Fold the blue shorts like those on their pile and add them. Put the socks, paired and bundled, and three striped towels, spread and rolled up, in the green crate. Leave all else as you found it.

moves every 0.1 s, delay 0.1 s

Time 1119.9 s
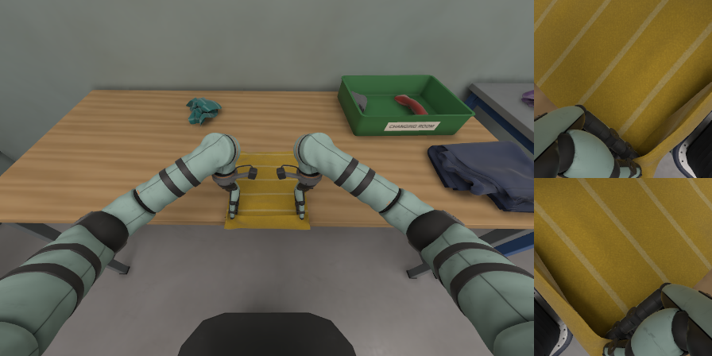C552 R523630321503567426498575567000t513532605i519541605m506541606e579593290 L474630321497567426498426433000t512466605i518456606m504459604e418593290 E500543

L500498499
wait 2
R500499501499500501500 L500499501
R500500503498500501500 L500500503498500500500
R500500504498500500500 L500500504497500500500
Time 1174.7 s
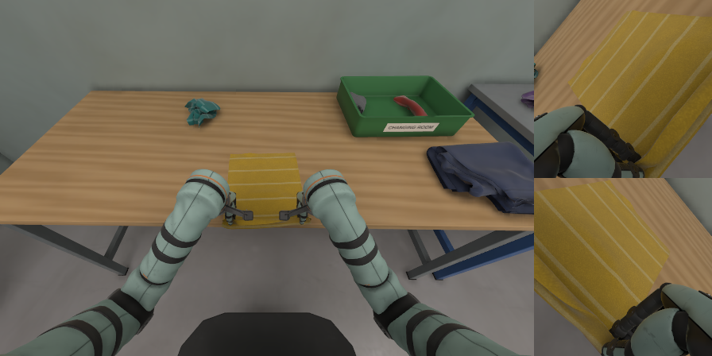C552 R522624315501597476497524597000t514532605i519543606m504545605e564620260 L474624315499597475496475403000t513470606i519459605m502459606e430619262 E500543

R500500504486500499500e533474539 L501501504487500500500e483481529
R501501504485500499500e529471537 L501501505485500501500e475474535
R501501505485500500500e521473531 L499501505485500501500e478473532
R501502505485500500500e514475526 L499502505485500500500e485475527
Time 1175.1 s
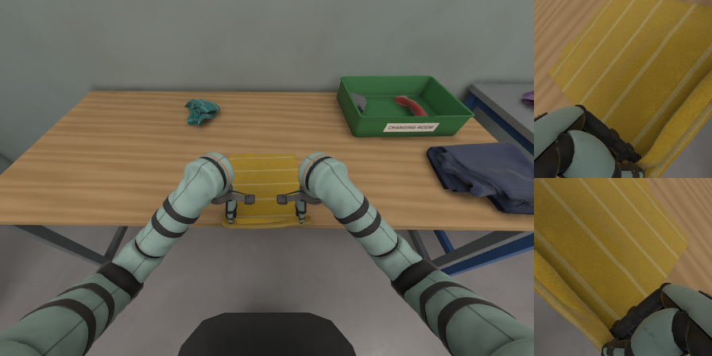C552 R522625316502591459497541591000t514532605i519543606m504545605e573611274 L474625316498591459497459409000t513470606i519459605m502460606e424612273 E500543

R500502505485501500500e508478522 L499502505485500500500e491478522
R500503507485501500500e503480519 L499503506485499500500e496480519
R501505508486500500500e499483517 L500505508486499500500e500483517
R500506509488500500500e497486514 L500506509488500500500e503485515
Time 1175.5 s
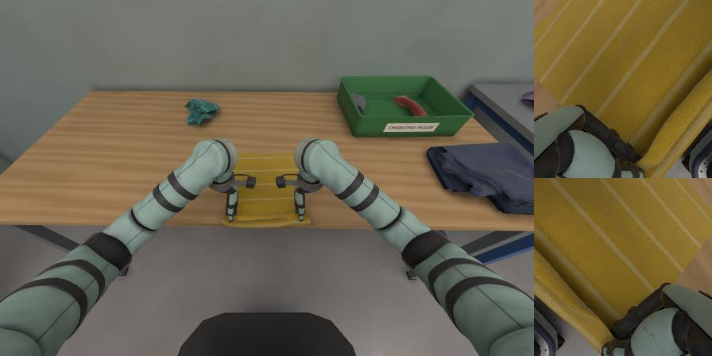C552 R522627319503577437498563577000t514532605i519543606m504545605e578601284 L474627319497578437498437422000t513470606i519459605m502460606e419602283 E500543

R500506509490500500500e495488512 L500506509489500499500e505488513
R501504507492500500500e495491509 L500504507492500499500e505491509
R500503503495500500500e496494506 L500502504496500500500e504494506
R500500501 L500501501e502497503
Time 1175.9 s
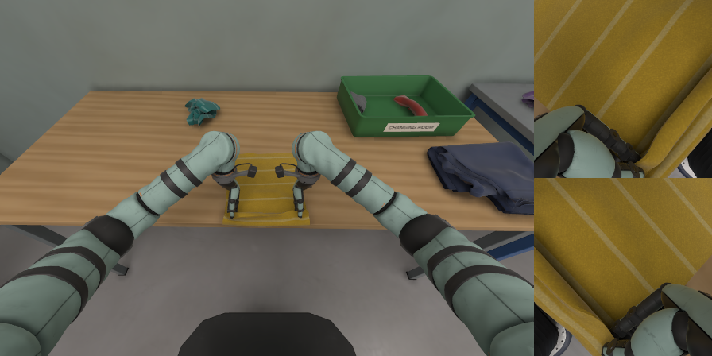C552 R522629322503567426498574567000t514532605i519543606m504545605e577595289 L474630322497567426497426433000t513470606i519459605m502460606e420596288 E500543

L500499499500500500500e502500501
hold
R500499499
R500499499501500500500 L500498499502500500500
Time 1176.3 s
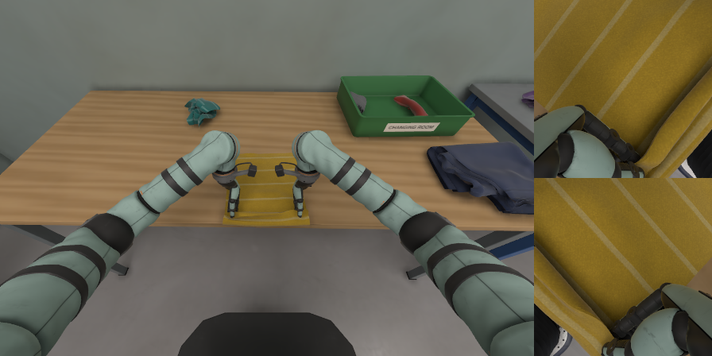C552 R522630322503567425498575567000t514532605i519543606m504545605e576594290 L474630322497567425497425434000t513470606i519459605m502460606e420595289 E500543

R500498499508500501500t501517493i498492496m499499498e506501497 L499497497508500500500t502480492i498508496m502502498e492501496
R499496498515499501500t499497498i499510500m499511500 L499496496514501499500t500500498i500490501m501487501
R499496498517499501500t499483499i500519500m499518500 L500496496517502499500t500515499i500479501m500480500
R500497499517499501500t499479500i500522499m500518501 L500497498517501499500t500519499i499477500m501477500
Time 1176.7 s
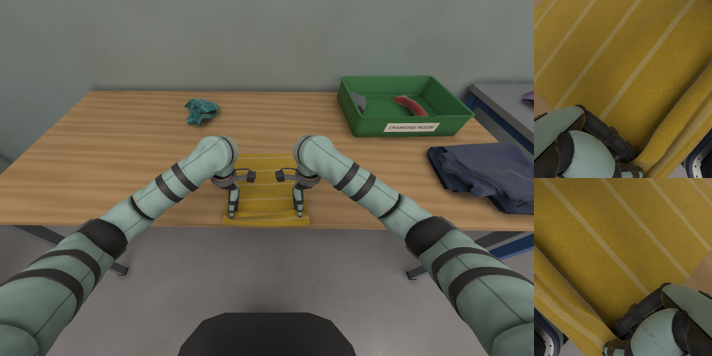C552 R522630322503577436497564577004t514532604i518547606m504550605e579595288 L474630322497577436496436423003t513469605i518455606m503454606e417596287 E500543

R500497500516499501500m500513500 L500497500516501499500i499482499m501484499
R500497501515499501500t500492500i500507499m500506500 L501498501515501499500t500508499i499492499
R500498501514499501500m500502500 L501498501514501499500t500502500
R499498501513499501500 L500498501513501499500
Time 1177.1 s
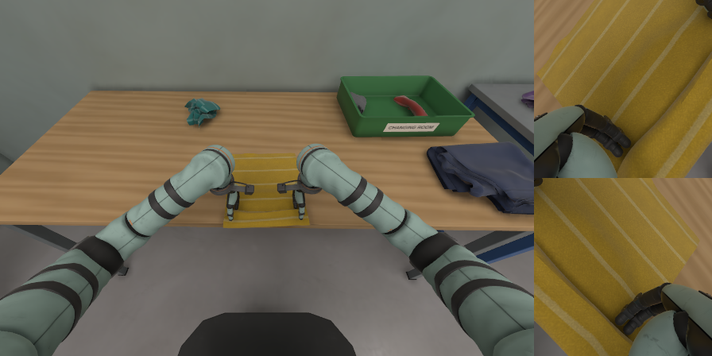C552 R522629324502590456495544590041t513513604i518566605m503566605e581601283 L474629323498590457494457410040t513487604i517434605m503434605e415602281 E500543

R499499501512499501500 L500499501512501500500
R500499500511499500500 L500499500512501500500
R500499500511499500500 L500499500511501499500
R499499501510500501500 L500500501510500499500
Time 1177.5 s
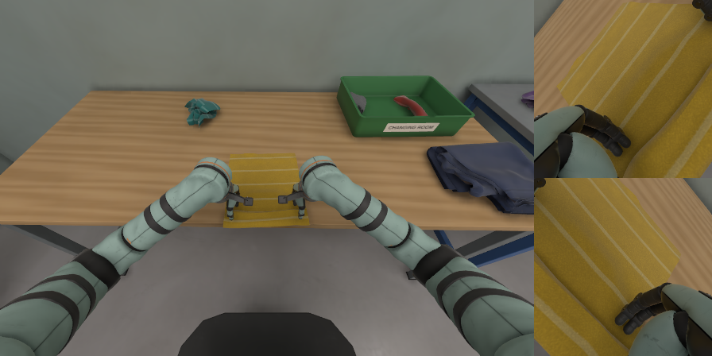C552 R522630325502596473493527596041t513513604i518566605m503566605e583605278 L474630325498597474492474404041t513487605i517434605m503434605e414606276 E500543

R500500501509500501500 L500500501509500500500
R500501501508499501500 L501500501508501500500
R500502501507499500500 L501502501507501499500
R499503501507499500500 L500503501506500499500
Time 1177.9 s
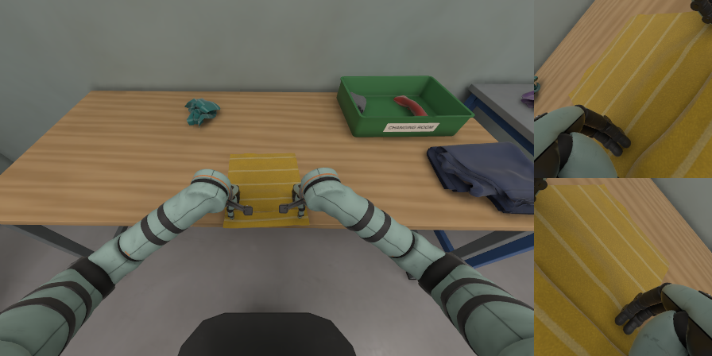C552 R521630327501599486492514599041t513513604i518566605m503566605e585606274 L474630326499599487491487401040t513487605i517434605m503434605e412608273 E500543

L500502500504500500500
hold
hold
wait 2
R500500498
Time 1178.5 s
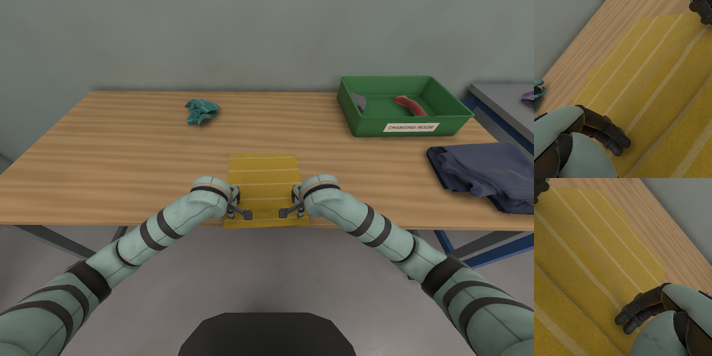C552 R521631327501600491491509599041t513513604i518566605m503566605e586607273 L474632327499600492491492401041t513487605i517434605m503434605e411608271 E500543

R500501498
R500500497
R501499495
R500499495
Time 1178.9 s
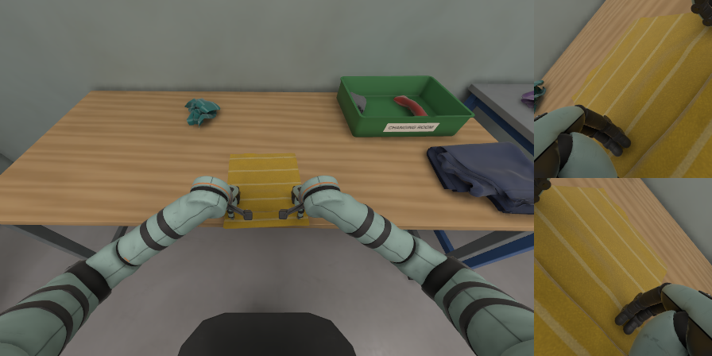C552 R521632327501600491491509599041t513513604i518566605m503566605e586607273 L474632327499600492491492401041t513487605i517434605m503434605e411608271 E500543

R500499495
R500499496m500499500
R500499497
hold
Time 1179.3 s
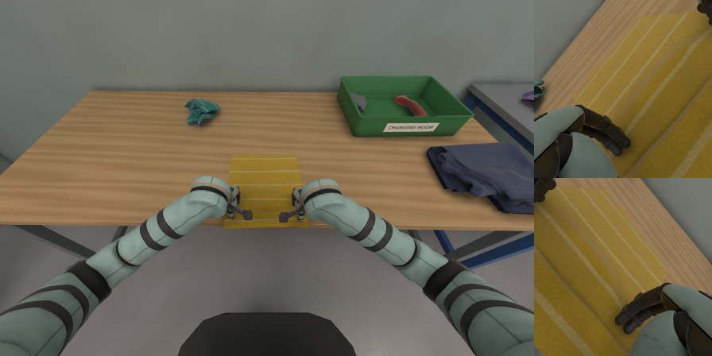C552 R521632325501600491491509599041t513513604i518566605m503566605e586608272 L474632327499600492491492401041t513487605i517434605m503434605e411608271 E500543

hold
hold
L503495500t500504500i500496500m500496500
L506491500501501500500
L509488501501502500500m500497500
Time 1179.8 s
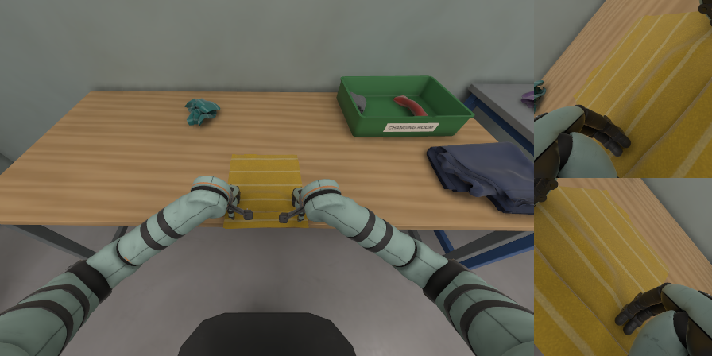C552 R521632325501600491491509599041t513513604i518566605m503566605e586608271 L475631327499600492491492401042t513487605i517434605m503433605e412608272 E500543

L511486501501502499500
L510485500502502499500
L510485499503502500500
L506488496507502499500
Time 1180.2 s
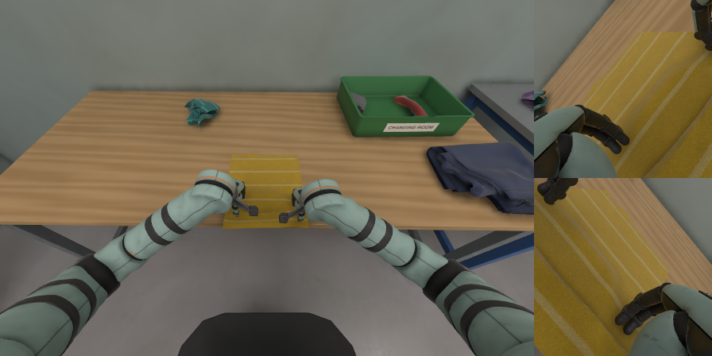C552 R521632325501600491491509599041t513513604i518566605m503566605e586608271 L479626327500600494488494401048t513491605i517430605m503430605e415607274 E500543

L502492491512502498500
L500495485514501498500
L499496481514500498500
L499497480514500498500
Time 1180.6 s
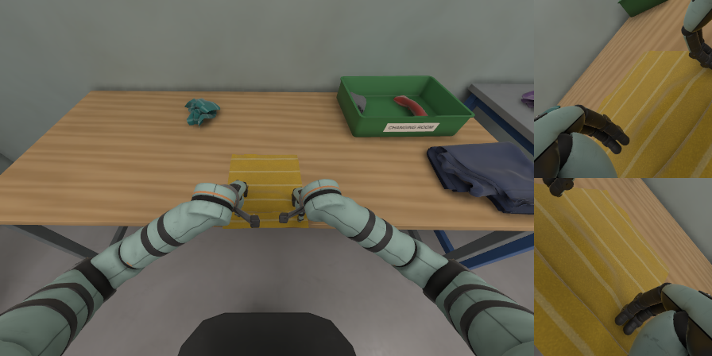C552 R521632325501600491491509599040t513513604i518566605m503565605e586608271 L481622325501600507486507401048t513491605i517430605m503430605e412609271 E500543

L500498480515500498500
L500500482515500498500
L500502485515500498500e486499488
L500508489514500498500e486497490
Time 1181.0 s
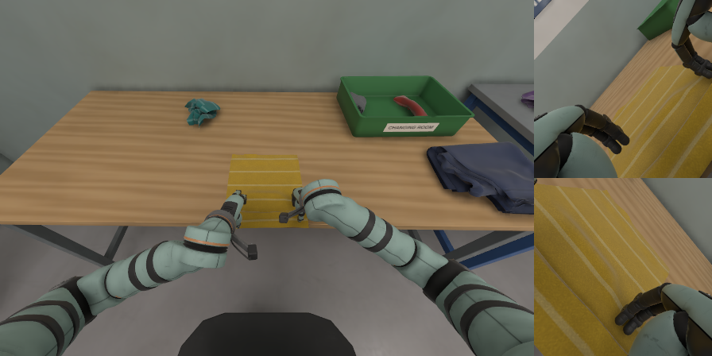C552 R521632325501600491491509599040t513513604i518566605m503565605e586608272 L481622317505595531487532406048t513491605i517430605m503430605e407611263 E500543

L499514493512500498500e488498490
L499516495510500499500e491499492
Rm500501500 L500516496508500499500e494499494
L500513497506500499500
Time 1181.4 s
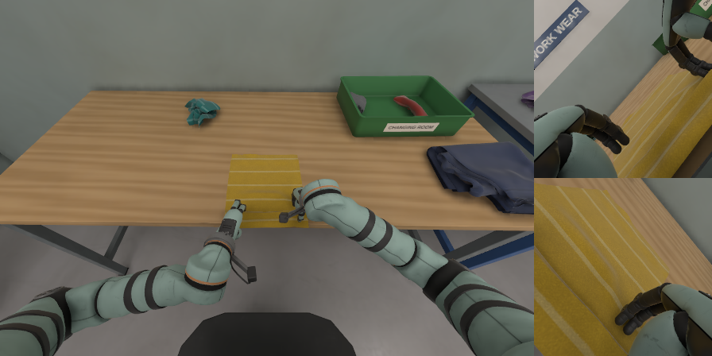C552 R521632325501600491491509599040t513513604i518566605m503565605e586608272 L481627314507587549488549414048t513491605i517430605m503430605e402611259 E500543

L500509498504500499500
L500504498
hold
hold
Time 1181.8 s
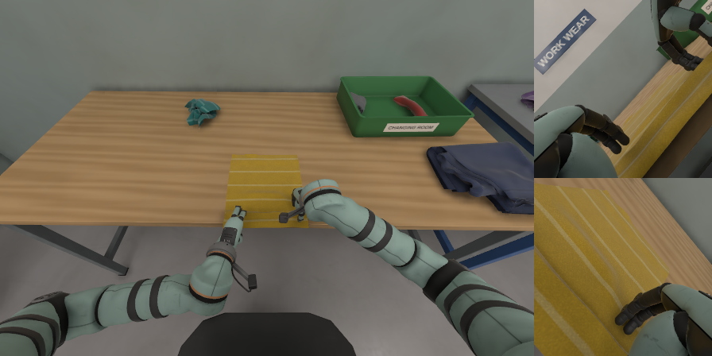C552 R521632325501600491491509599041t513513604i518566605m503566605e586608272 L481632314508584554488555417048t513491605i517430605m503430605e401611257 E500543

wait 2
L500500503
Rm500500501 L499502506
L499502506
L500500506
